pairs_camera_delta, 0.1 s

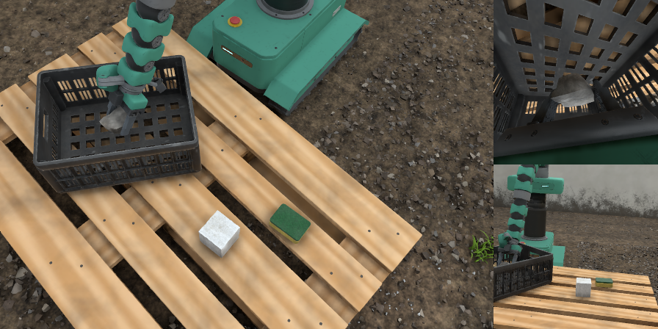R -356 -117 1158, -44 68 58, 63 70 -34, 64. Camera 1217, 4 -48 -88

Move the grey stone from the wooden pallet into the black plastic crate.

position x=-1 y=+15 z=+27 rotation rx=-0.3 ry=+0.0 rz=+0.0 grip=-9
